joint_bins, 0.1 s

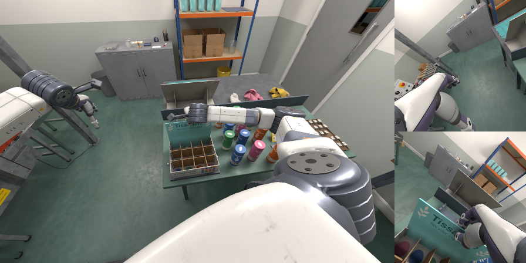R joints 48 55 -62 118 22 -81 78, 558 -268 230, 15 -3 -99, 93 -34 15, 0, tips 15 38 124, 24 53 125, 6 51 125, -10 43 55, -22 42 51. L joints 87 28 -83 81 -124 74 -124, 692 108 349, 0 0 -100, -100 0 0, 96, tips 15 12 123, 21 -106 124, 4 -106 125, -13 -107 122, -28 -104 102. Torso joints 828. Base. Camera 116 -41 736, 55 -35 -76, -53 -85 0

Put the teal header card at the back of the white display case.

127 127 128 127 127 129 128 0 128 128 128 128 128 128 128 128 128 128 128 128 128 128 128 128 128 128 128 128 128 128 255 128 128 128 128 128 128 128 128 128 128 128 128 128 128 128 128 128 128 128
